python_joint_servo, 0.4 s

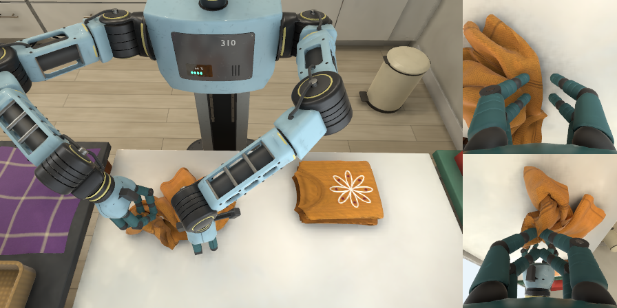R joints 103 53 -102 103 -67 70 54, 478 -147 123, 0 38 -92, -99 14 5, 0, tips 19 -10 129, 19 6 127, -19 5 128, -19 -5 128. L joints 103 1 -119 68 -60 71 72, 490 -23 31, -10 -2 -99, 96 26 -11, 30, tips 19 23 131, 19 -23 131, -19 -23 131, -19 23 131. Torso joints 594. Base. Camera 715 58 749, -54 -2 -84, -2 100 -1
right.servo_j([1.805, 0.933, -1.781, 1.800, -1.174, 1.228, 0.942])
right.gripper.move(0.000)
right.move_thumb(0.019, -0.010, 0.129)
right.move_index(0.019, 0.006, 0.127)
right.move_middle(-0.019, 0.005, 0.128)
right.move_ring(-0.019, -0.005, 0.128)
left.servo_j([1.794, 0.019, -2.082, 1.192, -1.048, 1.241, 1.260])
left.gripper.move(0.030)
left.move_thumb(0.019, 0.023, 0.131)
left.move_index(0.019, -0.023, 0.131)
left.move_middle(-0.019, -0.023, 0.131)
left.move_ring(-0.019, 0.023, 0.131)
torso.move(0.594)
base.move(0.000, 0.000, 0.000)

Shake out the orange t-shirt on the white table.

right.servo_j([1.790, 0.946, -1.770, 1.794, -1.152, 1.216, 0.910])
right.move_thumb(0.019, 0.009, 0.119)
right.move_index(0.019, -0.018, 0.113)
right.move_middle(-0.019, -0.019, 0.112)
right.move_ring(-0.019, 0.019, 0.113)
left.servo_j([1.771, 0.009, -2.096, 1.207, -1.066, 1.204, 1.283])
left.move_thumb(0.019, 0.024, 0.131)
